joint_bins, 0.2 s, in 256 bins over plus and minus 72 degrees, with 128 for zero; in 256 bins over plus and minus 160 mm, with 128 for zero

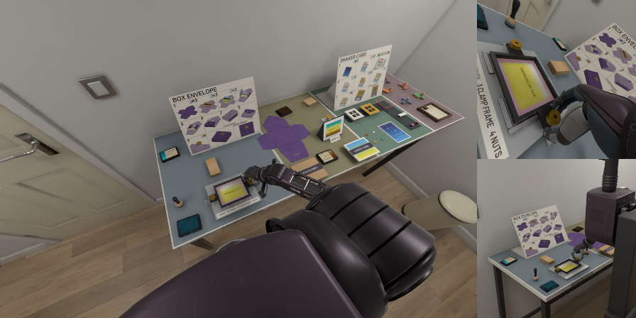R joints -15 45 -18 110 30 -42 7, 353 -232 39, 0 -1 -100, 93 37 0, 32, tips 12 17 104, 20 62 105, 6 62 105, -8 33 51, -18 33 47. Torso joints 864. Base. Head -29 57. Camera 110 -39 712, 48 -25 -84, -48 -88 0

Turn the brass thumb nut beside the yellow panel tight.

151 145 99 117 178 140 75 83 128 132 128 128 124 128 128 124 128 128 128 129 129 127 131 128 128 128 128 128 128
